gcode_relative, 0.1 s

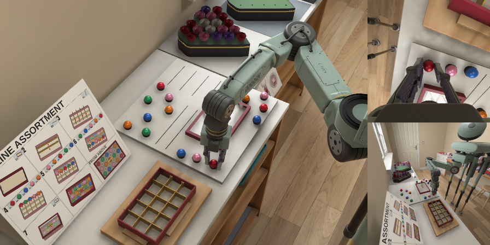R 577 117 45, 0 0 -100, 95 30 0, 27. Base. Camera 221 900 1183, 34 -57 -75, -86 -51 0

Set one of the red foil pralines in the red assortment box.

G91 G1 X0.0 Y0.0 Z1.5 A0.0 B0.0 C0.0 S22.0
